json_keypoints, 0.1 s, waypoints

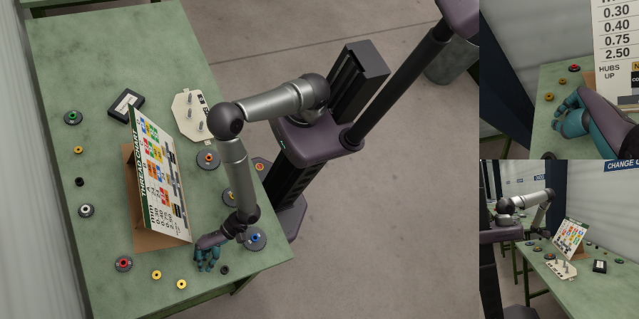R 502 345 32, 29 63 -72, 91 -42 -1, 0, tips 15 36 125, 16 56 126, 6 44 73, -10 40 65, -21 39 59. Base. Camera 717 567 1335, -32 -37 -87, -91 36 18
{"arm": {"points": [467.6, 269.5, 118.2, 493.2, 349.6, 32.0, 511.3, 341.2, 31.9], "thumb": [15.1, 35.6, 124.5], "index": [16.4, 56.2, 126.4], "middle": [6.2, 43.8, 73.3], "ring": [-10.1, 40.1, 65.5], "little": [-21.4, 38.9, 58.8]}, "base": [0.0, 0.0, 0.000]}

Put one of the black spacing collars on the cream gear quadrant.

{"arm": {"points": [439.6, 257.0, 155.7, 431.6, 344.5, 69.5, 484.6, 332.0, 69.2], "thumb": [15.1, 12.2, 124.5], "index": [14.8, 81.7, 125.7], "middle": [6.1, 43.1, 73.7], "ring": [-10.1, 40.1, 66.5], "little": [-21.4, 38.9, 59.9]}, "base": [-0.2, 0.2, 0.000]}
